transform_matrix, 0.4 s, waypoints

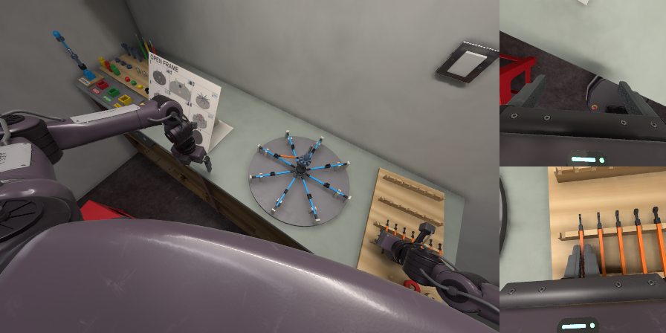R 365 -406 797, 55 -13 -82, -23 -97 0, 4. L 436 332 829, 0 0 -100, 0 -100 0, 110. Base. Camera 119 17 1483, 49 13 -86, 26 -96 0
right matrix: 0.801 -0.234 0.551 0.365 -0.195 -0.972 -0.128 -0.406 0.565 -0.005 -0.825 0.797; gripper: 0.004
left matrix: 1.000 0.000 -0.001 0.436 0.000 -1.000 -0.001 0.332 -0.001 0.001 -1.000 0.829; gripper: 0.110
base: 0.000 0.000 0.000

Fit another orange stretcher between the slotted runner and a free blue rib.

right matrix: 0.801 -0.234 0.551 0.364 -0.194 -0.972 -0.130 -0.407 0.566 -0.003 -0.824 0.803; gripper: 0.000
left matrix: 1.000 0.000 0.000 0.436 0.000 -1.000 -0.001 0.332 0.000 0.001 -1.000 0.828
